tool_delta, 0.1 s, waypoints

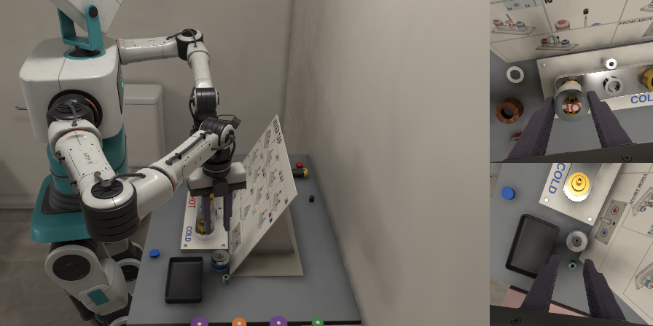R -48 691 802, 0 100 0, 96 0 29, 36. L -95 730 1070, -1 100 0, 4 0 -100, 49. Base. Camera 840, 2 53 85, 100 -3 0

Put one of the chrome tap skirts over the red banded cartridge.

R501501500500500500500 L500500530500500501494 B500500500
